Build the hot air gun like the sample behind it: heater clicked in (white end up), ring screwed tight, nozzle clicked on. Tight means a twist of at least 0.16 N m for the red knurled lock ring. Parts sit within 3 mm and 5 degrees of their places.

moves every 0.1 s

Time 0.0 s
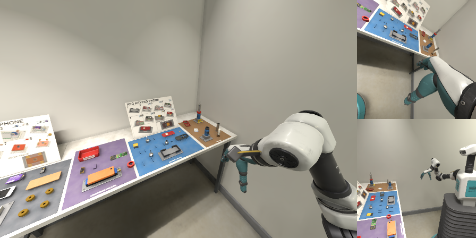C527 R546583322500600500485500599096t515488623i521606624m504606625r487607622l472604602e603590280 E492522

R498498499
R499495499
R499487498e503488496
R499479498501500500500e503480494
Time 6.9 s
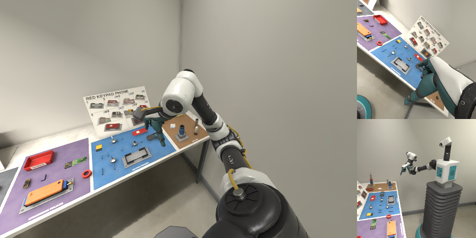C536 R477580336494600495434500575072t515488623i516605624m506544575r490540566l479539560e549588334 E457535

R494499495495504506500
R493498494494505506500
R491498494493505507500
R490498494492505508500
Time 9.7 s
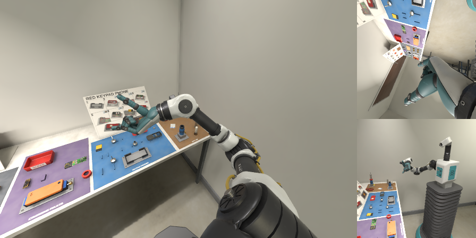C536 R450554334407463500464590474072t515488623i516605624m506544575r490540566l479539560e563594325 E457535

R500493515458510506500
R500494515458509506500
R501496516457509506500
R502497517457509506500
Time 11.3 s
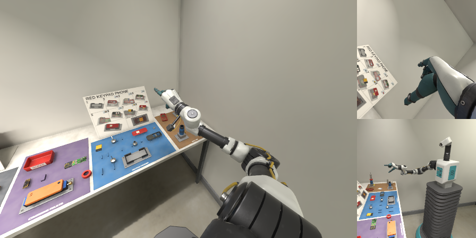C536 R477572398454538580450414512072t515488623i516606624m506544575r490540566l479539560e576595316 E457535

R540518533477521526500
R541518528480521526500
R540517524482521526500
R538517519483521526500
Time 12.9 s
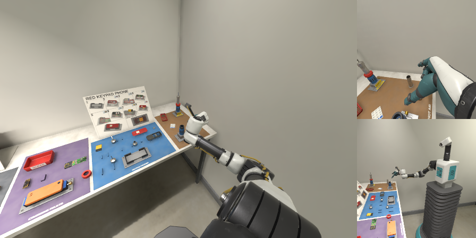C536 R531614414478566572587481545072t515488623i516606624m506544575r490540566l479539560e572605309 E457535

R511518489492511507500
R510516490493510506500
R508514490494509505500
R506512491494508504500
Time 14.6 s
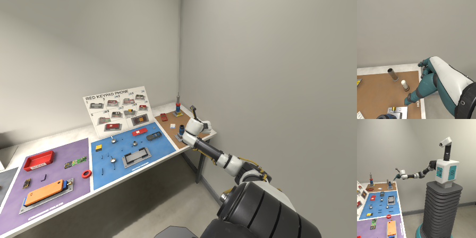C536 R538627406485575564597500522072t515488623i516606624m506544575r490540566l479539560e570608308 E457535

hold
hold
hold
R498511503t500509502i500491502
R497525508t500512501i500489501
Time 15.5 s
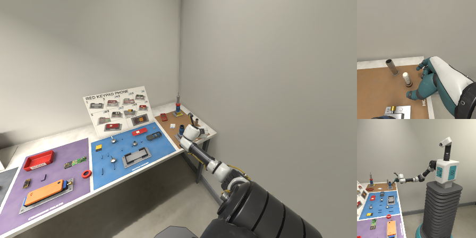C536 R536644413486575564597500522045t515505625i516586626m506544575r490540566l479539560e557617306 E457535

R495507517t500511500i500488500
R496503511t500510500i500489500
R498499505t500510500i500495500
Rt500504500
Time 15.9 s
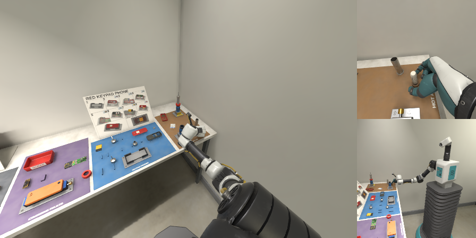C536 R535646418485575564597500522026t515518625i516573626m506544575r490540566l479539560e550618308 E457535

Rt500508499i500489498m500500498r500500499l500500499
Rt500503500i500497500m500500499r500501500
Rt501510498i501490498m500500499r500500499
Rt500499500i500504501m500500501r500500501
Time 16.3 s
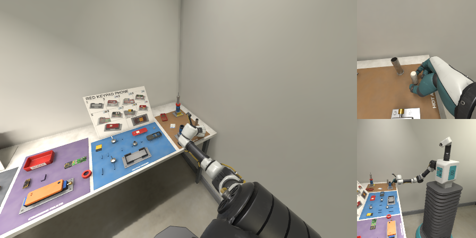C536 R535646418485575564597500522016t515524624i516567625m507544573r490541566l479539559e550618309 E457535

Rt499503500i499498500
Rt499501501i499499501
hold
Rt500504500i500496500
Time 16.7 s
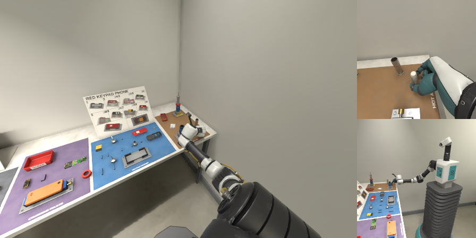C536 R535646418485575564597500522013t515527624i515565625m507544574r490540566l479539559e550618309 E457535

Rt500505500i500495500
Rt500505500i500495500
Rt500504500i500495500
Rt500501500i500498500
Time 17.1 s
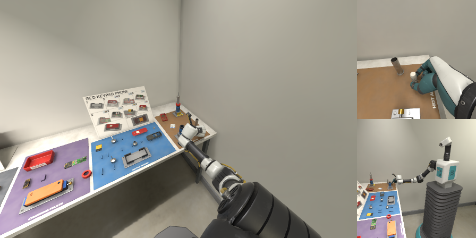C536 R535646418485575564597500522007t515531625i515562626m507544574r490540566l479539559e550618309 E457535

Rt500506498i501494498m500500499r500500499
Rt501511496i502489496m500500497r500500497l501500497
R500497499t501513496i502487496
R499488498i502488496m500500497r500500497
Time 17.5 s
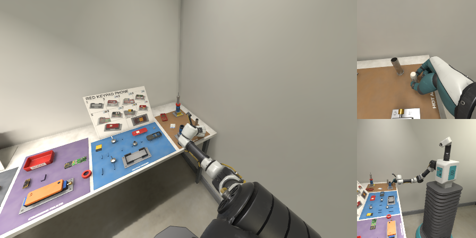C536 R535646418486575564597500522005t515532624i516560625m507544572r490540564l479539557e550618309 E457535

R498477497t501513496i502488496m500500497r500500497l501500498
R492466494m500500497r500500497l501500498
R485458490m500500497r500500497l500500498
R477455485m500500497r500500497l500500498
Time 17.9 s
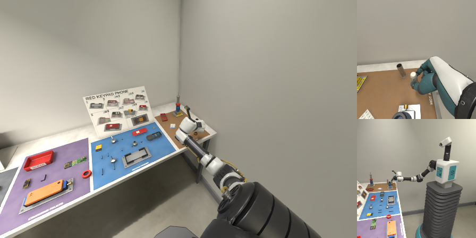C536 R531633416485575564597500522005t515532624i516560625m507544569r490540561l479539555e551616310 E457535

R472458482
R468464479t502512497m500500497r500501497l500501498
R466470478
R469481480m500500497
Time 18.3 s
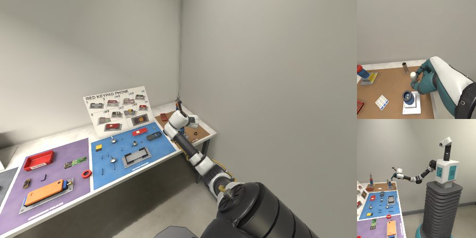C536 R517617407485575564597500522005t515532624i516560625m507544565r490541557l479540552e541618311 E457535

R474492483
R482499488t502513496m500501498r499501499l500501499
R489501492
R495500496
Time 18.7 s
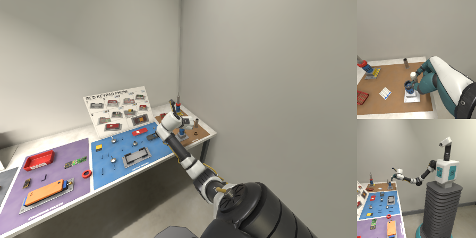C536 R510617403486575564597500522005t515532624i516560625m507545563r490541557l478541551e532621309 E457535

R498499498r500502499l500501499
hold
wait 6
R501498498
hold
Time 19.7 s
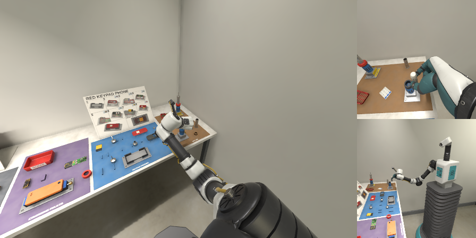C536 R510617402485575564597500522005t515532624i516560625m507545563r490543556l478542550e531622308 E457535

hold
hold
R499498502500500501500
R498498505
R498498509499500501500
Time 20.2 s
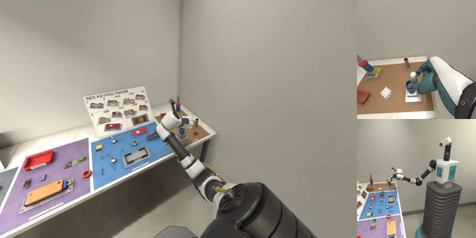C536 R510617404485575564597501522005t515532624i516560625m507545563r490543556l478542550e531621309 E457535

R497499512
R497499512
R497500509499500501500
R498500506
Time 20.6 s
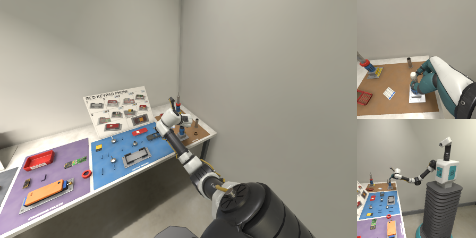C536 R509618409484576563597502522005t515532624i516560625m507545563r490543556l478542550e528619312 E457535

R499500503
R500501500
R500502499
R500504498
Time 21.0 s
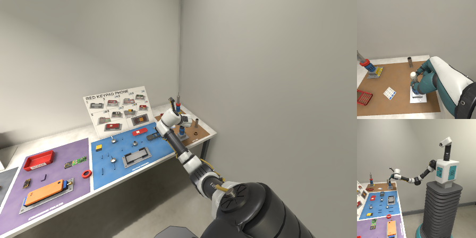C536 R508619410484576563597502522005t515532624i516560625m507545563r490543556l478542550e528619312 E457535

R500506498
R500504498
hold
hold
hold
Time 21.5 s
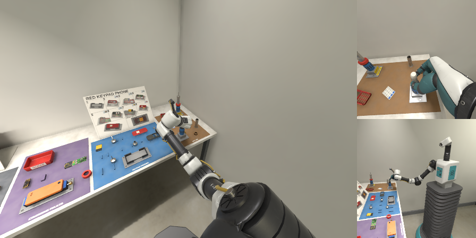C536 R508621410484576563597502522005t515532624i516560625m507545563r490543556l478542550e528619311 E457535

R500501499t503522492i504478491m500500501r500500501l501499501
R500505499t505535483i507467482
R500507499t506539480i507463478
R500506499i505462478l500501500
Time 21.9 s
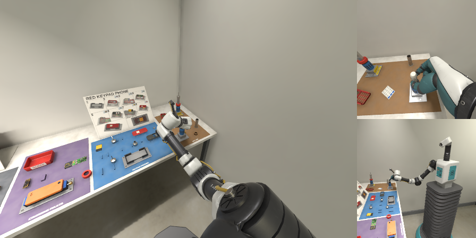C536 R508624410484576563597502522004t516533624i516560625m507545564r490543557l479541551e528620311 E457535

R500505498m500500499r500500499
R500507498
R499509498t504538480i508462478
R499511499
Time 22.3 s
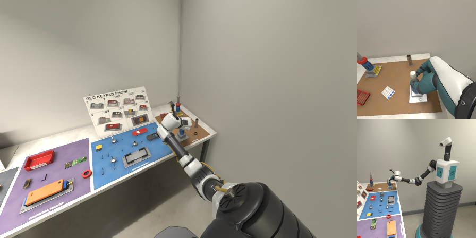C536 R509625411484575564597502522004t518534624i516560625m507545563r490543556l478542551e528620311 E457535

hold
hold
hold
R500506499
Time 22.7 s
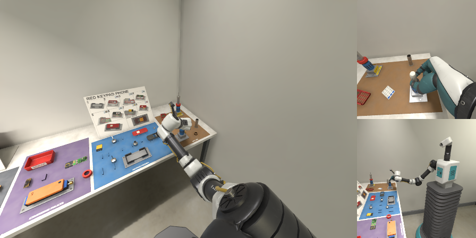C536 R509625411484575564597502523004t518533624i516559625m507545563r490543556l478542551e529620311 E457535

R500502499
R500498499
R500495499
R500495498
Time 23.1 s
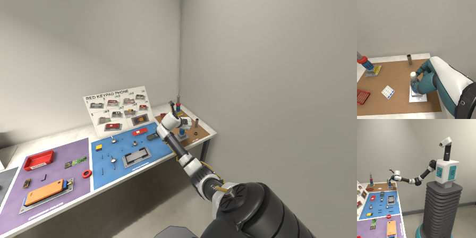C536 R509624410484576563597502522004t516533624i516559625m507545563r490543556l478542551e528620311 E457535

hold
hold
Rt502521492i504479491
Rt501500500i500499500
Rt500498500i499502500
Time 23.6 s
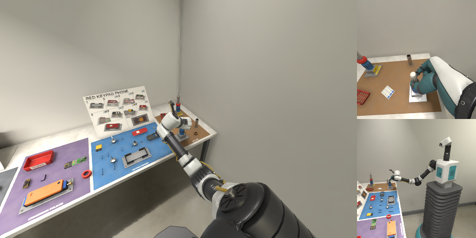C536 R508624410484576563597502522006t516532624i517560625m507545563r490543556l478542551e528620310 E457535

Rt500497500i499504500
Rt500491499i499510499m500500502r500499502l500499501
Rt499486500i499515500m500497504r500500504l501498505
Rt499490500i499511500m500499506r500499503l500499503
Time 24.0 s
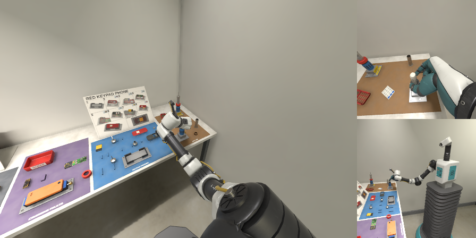C536 R508623410484576563597502522019t516523624i515569625m507544564r490542558l478541552e528620311 E457535

Rt499496500i500505500m499500506r500498506l501499506
Rm499500506r500498505l500499504
Rm500500505
Rm500500504r500500502
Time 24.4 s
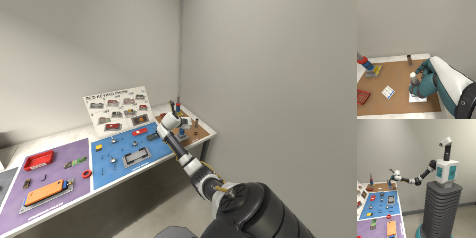C536 R508624410484576563597502522025t515519624i515575625m506543572r490540564l478539558e528620311 E457535

Rr500500502l501500501
R503496493
R507491482501498500500
R514490479501497500500
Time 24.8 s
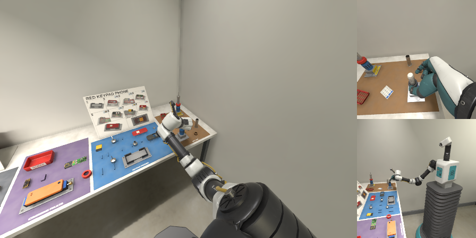C536 R510622407483576563597502523025t515519624i515575625m506544574r490540566l479539559e532621309 E457535

R522494486501497500500
R529502500501497500500
R533510516501497500500
R534515527502496500500
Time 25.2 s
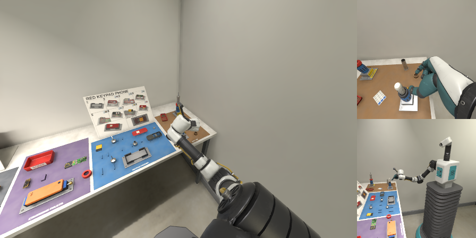C536 R521624407480575563596502528025t515519624i515575625m506544574r490540566l479539559e549618309 E457535

R533518532502496500500
R531520533502496500500
R530521532502496500500
R526520528501496499500
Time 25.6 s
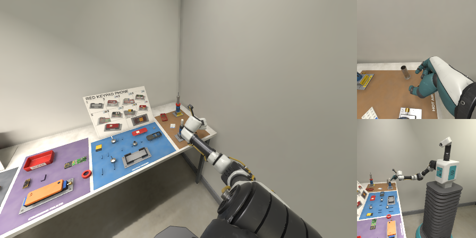C536 R535633421476573564594501534025t515519624i515575625m506544574r490540566l479539559e559612312 E457535

R521516521501497499500
R514511513501498500500
R510508506501498500500
R505504503
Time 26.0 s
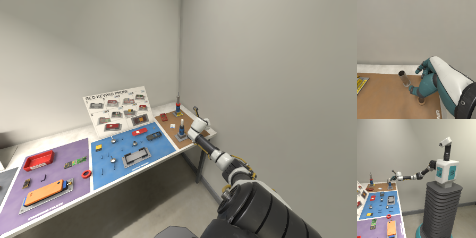C536 R542639428474573563593501538025t515519624i515575625m506544574r490540566l479539559e560610313 E457535

R502500500
R500498499
hold
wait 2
R496503508
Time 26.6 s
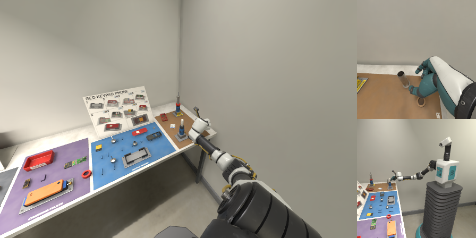C536 R542640429474573564593500538025t515519624i515575625m506544574r490540566l479539559e560610313 E457535

R493508517501501500500
R491507520
R491504518
R493501513
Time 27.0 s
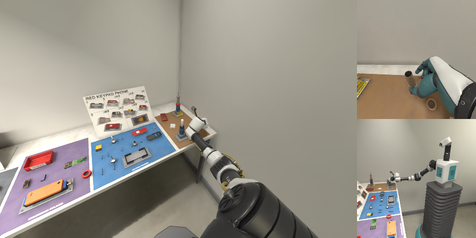C536 R539643437474572564593500537025t515519624i515575625m506544574r490540566l479539559e548611318 E457535

R496500508
R499499503
hold
hold
